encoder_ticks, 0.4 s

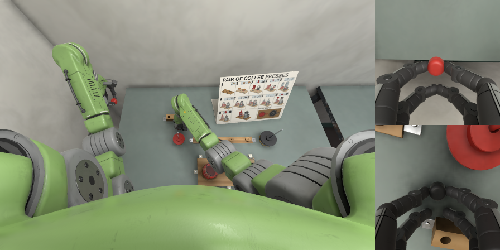R joints -31 8 22 56 147 105 72, 462 32 19, 0 0 -100, -27 96 0, 21, tips 18 -18 147, 18 19 148, -18 15 147, -18 -16 146. L joints 24 -6 70 53 111 158 88, 484 376 259, 0 0 -100, -100 -1 0, 17, tips 18 14 146, 18 -19 147, -18 -5 142, -18 4 142. Torso joints 830. Base. Head 0 66. Camera 93 2 854, 40 0 -91, 0 -100 0
1695,2142,2302,2690,3719,3245,2871,21,18,-18,147,18,19,148,-18,15,147,-18,-16,146,2318,1980,2842,2649,3309,3847,3044,17,18,14,146,18,-19,147,-18,-5,142,-18,4,142,830,0,0,2048,2048,2799

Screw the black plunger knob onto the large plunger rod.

1695,2141,2302,2689,3719,3244,2871,3,18,21,120,18,-34,104,-18,-32,108,-18,32,109,2318,1980,2842,2650,3309,3847,3044,3,18,-20,126,18,32,111,-18,30,116,-18,-31,115,830,0,0,2048,2048,2798
